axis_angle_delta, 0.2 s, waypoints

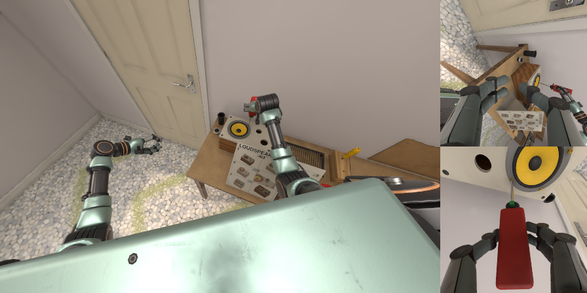R 652 -317 1092, 64 -15 -75, 23 97 1, 35, tips 0 -26 145, 12 25 145, -12 26 146. L 575 210 1031, 41 -68 -61, 32 -52 79, 17, tips 0 17 145, 12 -16 147, -12 -17 147. Base. Camera 117 -13 1670, 50 -11 -86, -21 -98 0

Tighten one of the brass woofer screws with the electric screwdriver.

right position: -0.1 -0.1 -0.9; rotation: 0.29 0.67 -0.68 1.2; gripper: 2.0; thumb: 0.0 3.6 -1.7; index: 0.0 -3.0 -1.1; middle: 0.0 -3.1 -1.2
left position: 0.1 0.0 0.0; rotation: 0.80 0.59 0.02 0.1; gripper: 1.6; thumb: 0.0 0.0 0.0; index: 0.0 0.0 0.0; middle: 0.0 0.0 0.0
base: 0.0 0.0 0.0
